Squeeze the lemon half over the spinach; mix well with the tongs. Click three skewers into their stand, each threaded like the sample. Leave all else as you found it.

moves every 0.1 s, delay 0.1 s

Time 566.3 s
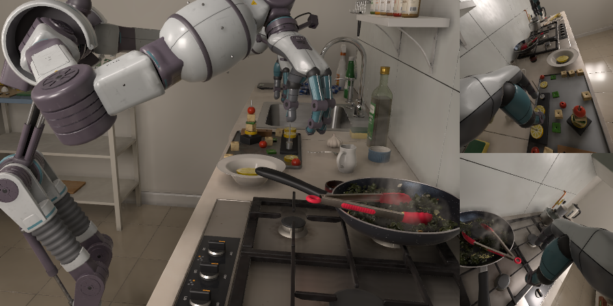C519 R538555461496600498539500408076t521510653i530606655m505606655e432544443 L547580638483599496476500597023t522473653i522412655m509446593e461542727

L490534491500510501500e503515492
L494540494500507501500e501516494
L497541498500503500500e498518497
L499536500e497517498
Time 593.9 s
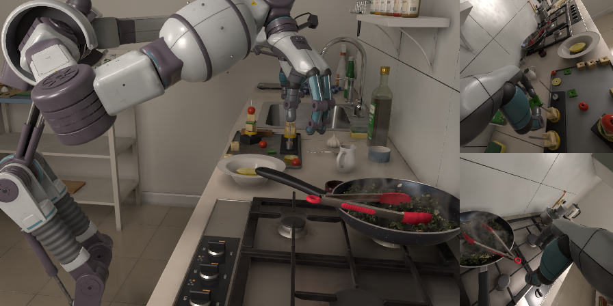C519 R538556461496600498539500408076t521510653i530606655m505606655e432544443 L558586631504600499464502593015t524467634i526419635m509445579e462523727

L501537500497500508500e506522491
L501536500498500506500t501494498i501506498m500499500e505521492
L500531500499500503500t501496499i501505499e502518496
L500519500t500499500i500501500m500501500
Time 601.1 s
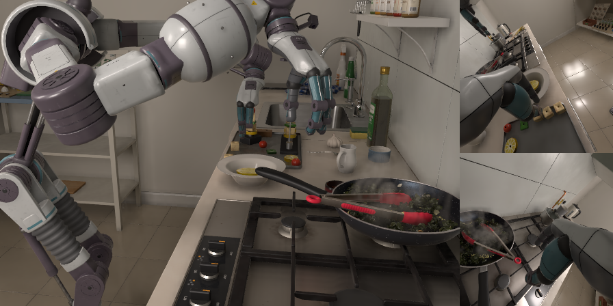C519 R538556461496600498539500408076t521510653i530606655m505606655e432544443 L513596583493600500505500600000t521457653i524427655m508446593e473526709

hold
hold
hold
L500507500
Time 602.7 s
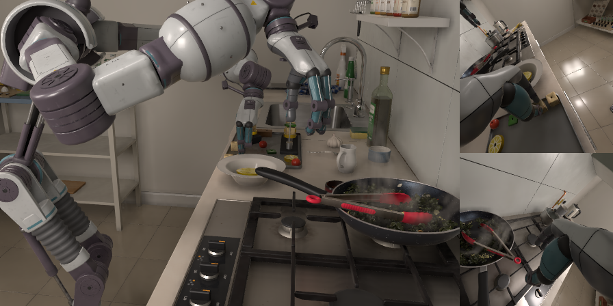C519 R538556461496600498539500408076t521510653i530606655m505606655e432543443 L513611587493600500505500600000t521457653i524426655m508446593e472534712

L501501513
L501499507
L500496502t500503500i500498500
L500492500t500506500i499494500
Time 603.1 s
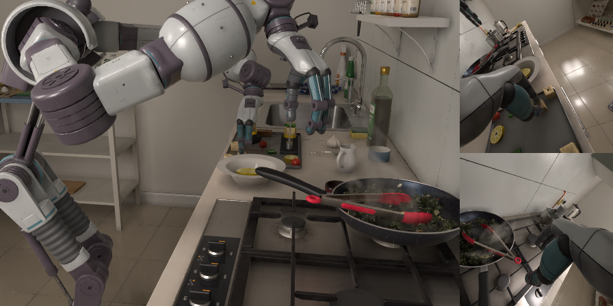C519 R538556461496600498539500408076t521510653i530606655m505606655e432544443 L514611592493600500505500600001t522457653i524427654m508446593e471534714

L500488500t500509500i499491500
L499487500t500511500i499489500
L500487500t500510500i499491500
L500487499t500506500e501490499
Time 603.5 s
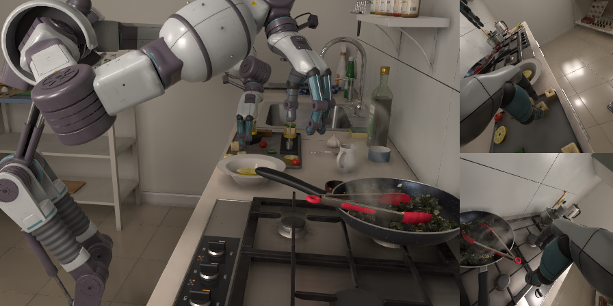C519 R538556461496600498539500408076t521510653i530606655m505606655e432544443 L513606591493600500505500600017t521468653i523416654m508446593e470532715

L500487499
L500487499
L500487500
L500487500
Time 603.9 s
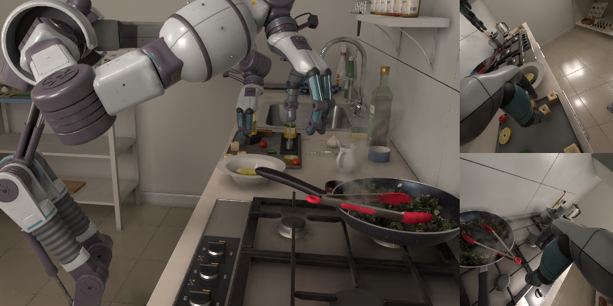C519 R538556461496600498539500408076t521510653i530606655m505606655e432544443 L514601591493600500505500600022t521472653i523413654m508446593e470528715

L500489499
L500491499
L500494499
L500497500
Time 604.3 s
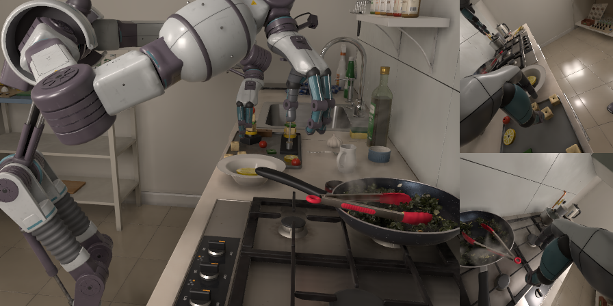C519 R538556461496600498539500408076t521510653i530606655m505606655e432544443 L514596591493600500505500600022t521472653i523413654m508446593e470527715

hold
hold
L500501500500498500500
L500501500500495500500e498494503
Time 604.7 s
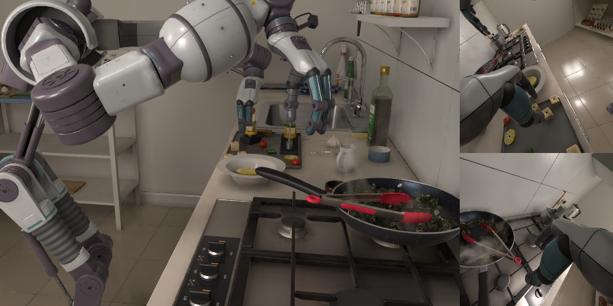C519 R538556461496600498539500408076t521510653i530606655m505606655e432544443 L514596591493600500505500600022t521472653i523413654m508446593e470527715

L499502500499490501500e496490506
L499502501499485501500
L499504502499483501500
L499503501499481501500
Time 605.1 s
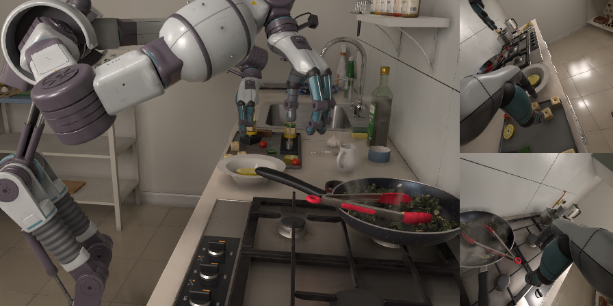C519 R538556461496600498539500408076t521510653i530606655m505606655e432543443 L513597591492600499488501599022t521472653i523413654m508446593e468522718

L499503500499481501500
L499504500499481501500
L499504501499481500500e496478503
L498503501499480500500e497478500
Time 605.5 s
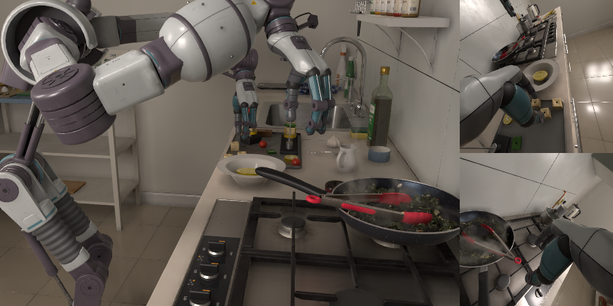C519 R538556461496600498539500408076t521510653i530606655m505606655e432544443 L513599591491599495461501592023t521472653i523413654m508446593e467515720

L498503501499480501500
L498503500499481501500
L499504501499481501500
L500503501499480501500
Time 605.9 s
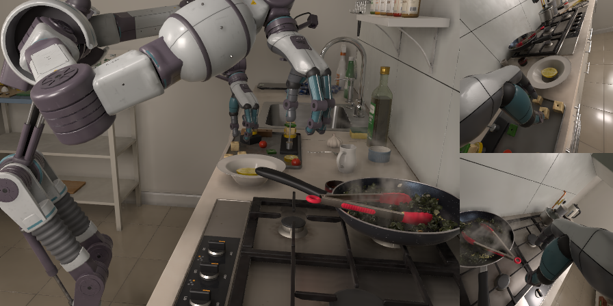C519 R538556461496600498539500408076t521510653i530606655m505606655e432543443 L512600591492599491437502577023t521472653i523413654m508446593e466512721

L499504501499480501500e500511502
L499504500499481500500e501513501
L498504500499481500500e502514499
L498505500499480501500
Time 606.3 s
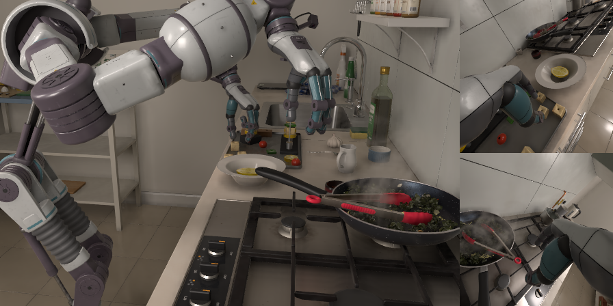C519 R538556461496600498539500408076t521510653i530606655m505606655e432543443 L512601592494599487417502556023t521472653i523413654m508446593e466517721

L499503500500480501500
L499504501500481501500
L499504500500481501500e507510490
L498505500500481501500e508508488
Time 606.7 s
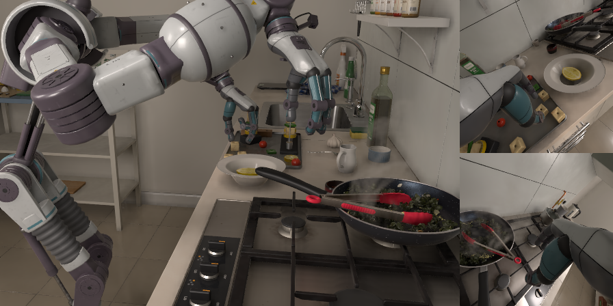C519 R538556461496600498539500408076t521510653i530606655m505606655e432543443 L512603592496599484406501534023t521472653i523413654m508446593e467522720

L498504500500482501500e507507489
L499503500500483501500e507507489
L499502500500488501500
L498503500500492501500
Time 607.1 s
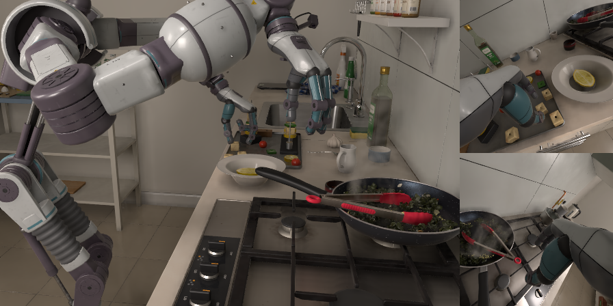C519 R538555461496600498539500408076t521510653i530606655m505606655e432543443 L512604592499598482400500507023t521472653i523413654m508446593e470525716

hold
L500501500
hold
hold
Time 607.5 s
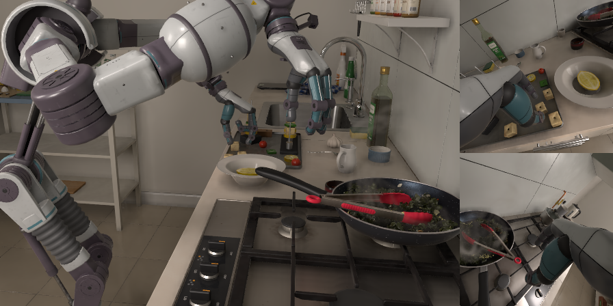C519 R538556461496600498539500408076t521510653i530606655m505606655e432544443 L511605592499598482400499500023t521472653i523413654m508446593e471526714

L504511500
L507522500e502511496
L505526500
L503522500500500499500t500497500
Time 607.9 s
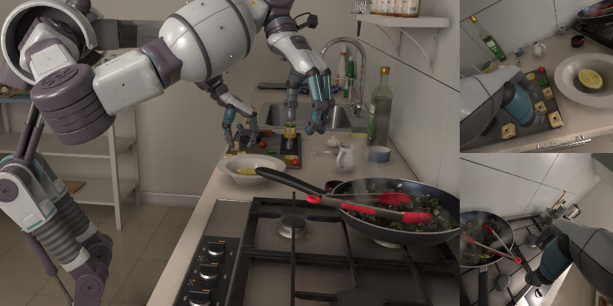C519 R538556461496600498539500408076t521510653i530606655m505606655e432544443 L513611592499598482400499501023t521472653i523413654m508446593e471530713

L501515501t500494500i500503501
L500507501t500494500
L499502500t500495500i500505500
Lt500496500i501507500
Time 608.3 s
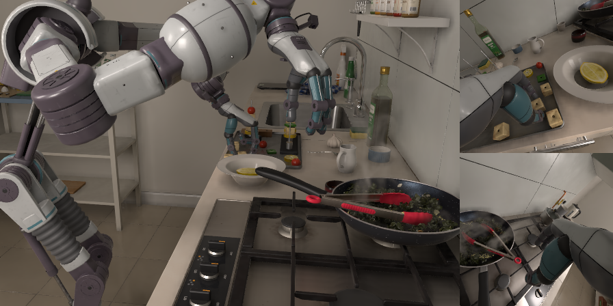C519 R538556461496600498539500408076t521510653i530606655m505606655e432544443 L514616592500598483400500501016t521466653i523415655m508446593e471533713

Lt500496500i501507500
Lt500500499i500502500
Lt500496499i500504499
Lt501492498i501507498m500500496
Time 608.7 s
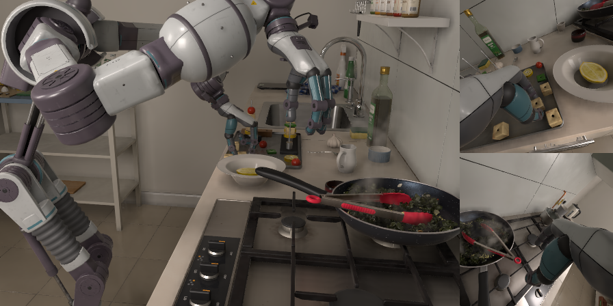C519 R538556461496600498539500408076t521510653i530606655m505606655e432544443 L513616592500598483400500501013t521465653i523419656m508446593e471533713

L500499500t501490497i501509497
L500493500t501490498m500500496
L501485500t501489498i501510498m500500496e500488500
L502474502t501490498m500500496e499480503
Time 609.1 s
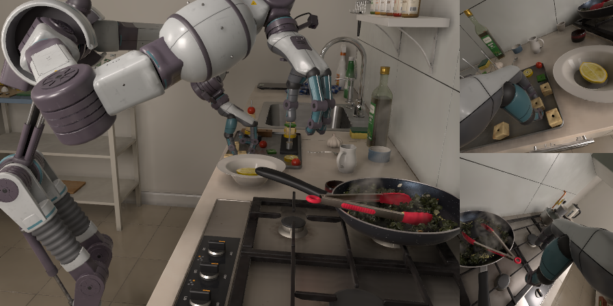C519 R538556461496600498539500408076t521510653i530606655m505606655e432544443 L513614592500598482400500500011t521464653i523420655m508445588e471531713

L505464505m500500496e497475506
L512460512500502500500m500500496e492473513
L521460518500504500500e488473518
L529466526500505500500m500500496e484477522
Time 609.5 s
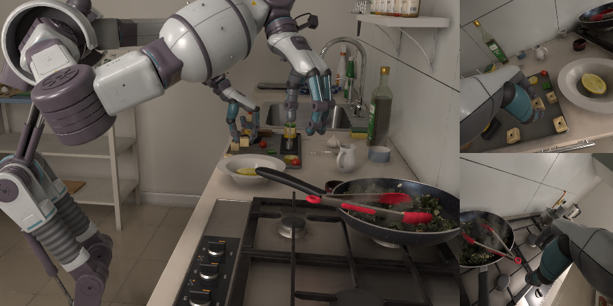C519 R538556461496600498539500408076t521510653i530606655m505606655e432544443 L517599595500598483400501502011t521463653i523419655m509445583e468520718

L535471532500506501500e483482522
L538472535500506500500e482484523
L538474535500506500500m500499498e484487520
L538473534500506500500e486487516
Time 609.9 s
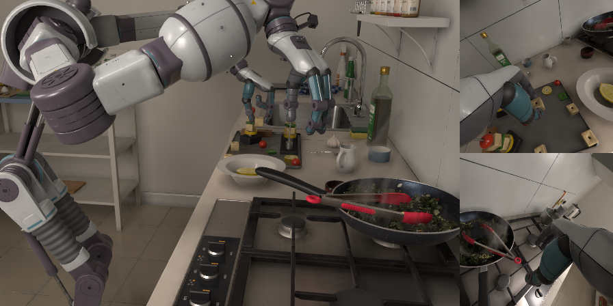C519 R538556461496600498539500408076t521510653i530606655m505606655e432543443 L530588607498599483400500510011t521463653i523419655m509445580e463515726

L539473534500506500500e487489514
L539473534499506500500e490491510
L537475533499506500500e492494508
L532483529500505499500e495499506
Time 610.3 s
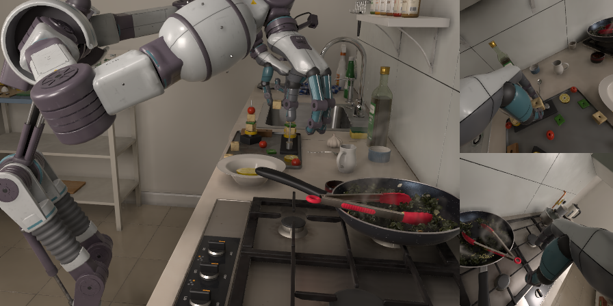C519 R538556461496600498539500408076t521510653i530606655m505606655e432543443 L548576623496598483402499520011t521463653i523419655m509444578e457509732

L526489523500504499500e497501504
L516498515e499503502
L509500508500501499500
L503502503
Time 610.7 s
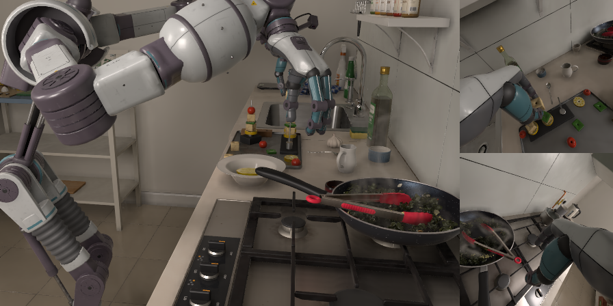C519 R539556461496600498539500408076t521510653i530606655m505606655e432544443 L557572631495598483403500525011t521463653i523419655m509444578e456510733

hold
hold
hold
L500503500
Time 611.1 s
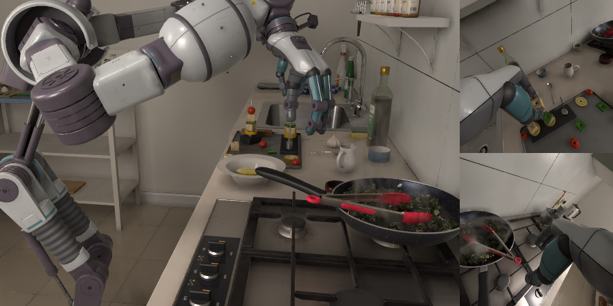C519 R538556461496600498539500408076t521510653i530606655m505606655e432544443 L557572632496599483403500525011t521463653i523419655m509444578e456510733

L500507500
L499511500
L499516500
L500527500e502512500
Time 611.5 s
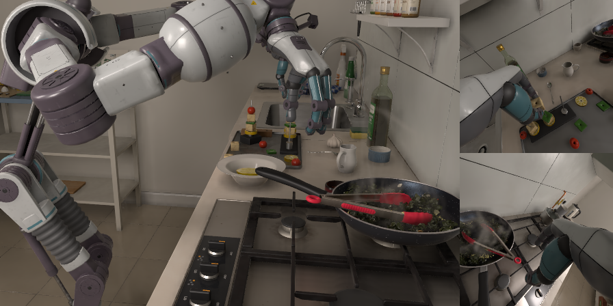C519 R538556461496600498539500408076t521510653i530606655m505606655e432544443 L557576632496599483403500525011t521463653i523419655m509444578e456513733

L500537500e503516499
L500540500e503518499
L500537500t501493499i501508498e503516498
L500525500t500498499i500503499
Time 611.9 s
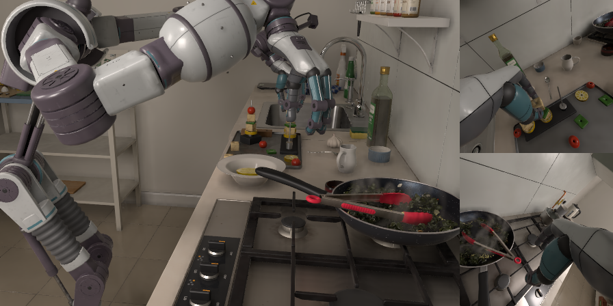C519 R539556461496600498539500408076t521510653i530606655m505606655e432544443 L557590632496599483403500525011t521463653i523419655m509444578e458520733

L500512500500500500500t500501500i500499500
hold
Li500499500
Lt500501500i500499500
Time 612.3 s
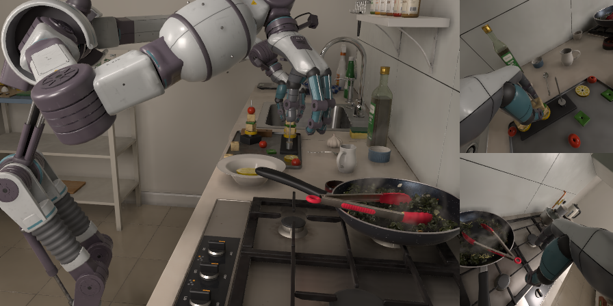C519 R538556461496600498539500408076t521510653i530606655m505606655e432543443 L557595632496599483403500525014t521465653i523418655m509444578e458521732

Lt500503500i499497500
Lt500506500i499495500m500501504
Lt501504500i500497500m500502508
Li500499499m500502509
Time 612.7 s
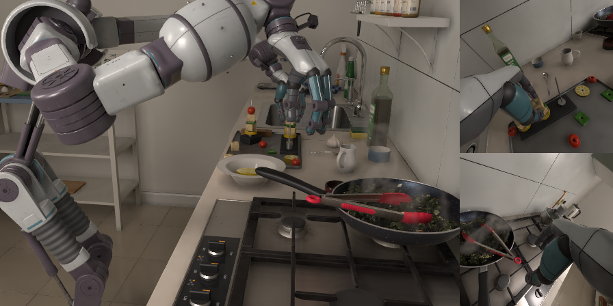C519 R538556461496600498539500408076t521510653i530606655m505606655e432543443 L557596632496599483403500525020t521469653i522414655m509445581e458521732

Lt500499500i500502499m500500508
L500495500t500502500i500499500m500499506
L500487500i500498500m500500503
L500473500t500503500m500500503
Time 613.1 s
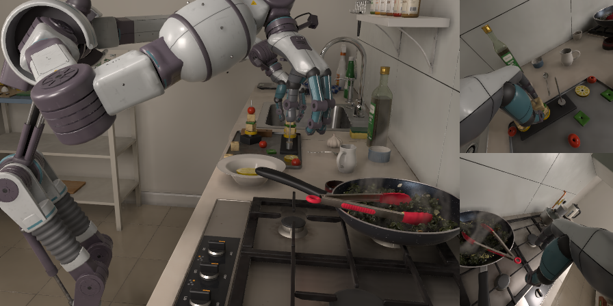C519 R538556461496600498539500408076t521510653i530606655m505606655e432544443 L557594632496599483403500525021t521470653i522413655m509446591e458520733

L499460500e497480501
L495456499501499500500e496475501
L490461498501496500500e495476502
L478478495503492500500
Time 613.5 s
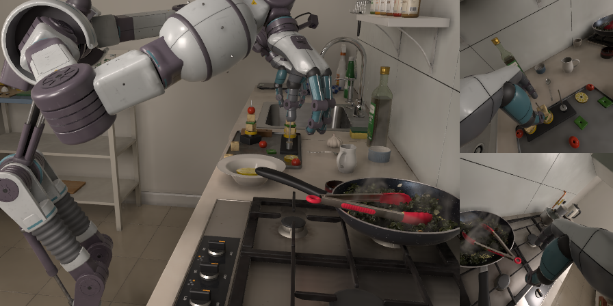C519 R538556461496600498539500408076t521510653i530606655m505606655e432544443 L556578632496599484403500524023t521472653i523412655m509446593e456511734

L467496493504488500500
L460512491505486500500
L457524491506485500500e502497497
L464534491505487500500e507502492
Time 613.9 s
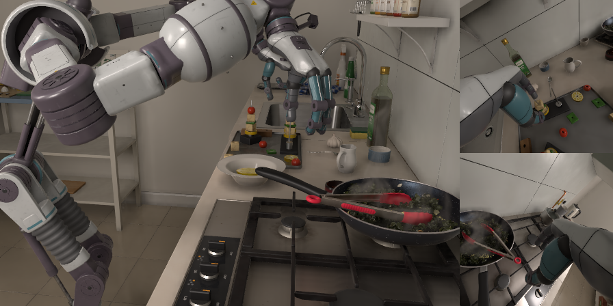C519 R538556461496600498539500408076t521510653i530606655m505606655e432544443 L542578629499599489400500506023t521473653i523412655m509446593e455508734

L475542493504490500500e509512493
L487549497e510523493
L495550499501498501500e508525495
L500540500e506521496
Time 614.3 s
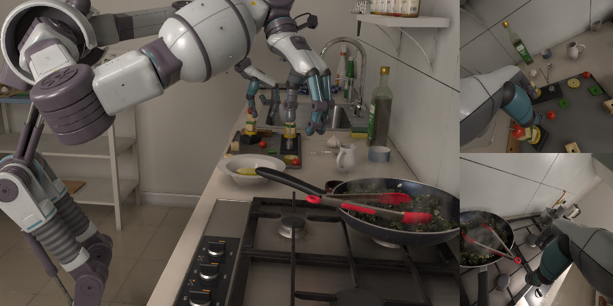C519 R538556461496600498539500408076t521510653i530606655m505606655e432544443 L533596627501600493400500494024t521473653i523412655m509446593e458516732

L500527500e503515498
L499515500
hold
hold
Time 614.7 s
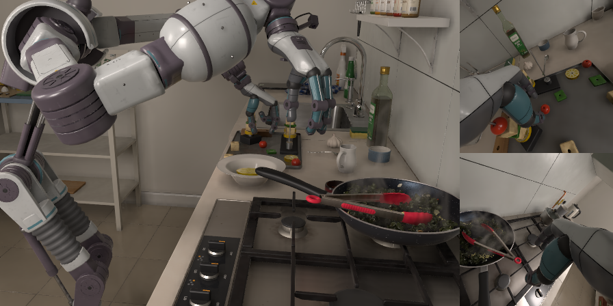C519 R539555461496600498539500408076t521510653i530606655m505606655e432543443 L533606627500600493400500494024t521473653i523412655m509446593e459520731

hold
L501511498
L502521496
L501526496e505514495
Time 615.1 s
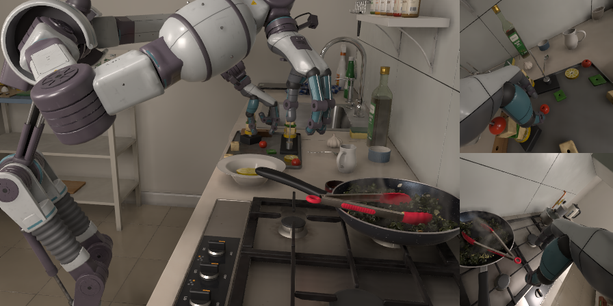C519 R538556461496600498539500408076t521510653i530606655m505606655e432543443 L533607627500600493400500494024t521473653i523412655m509446593e459521731

L501522498t500497500i500502500e503511497
L500515500t500494500i500505500e501508499
L500508500t500494500e500504500
Lt500495500i500505500
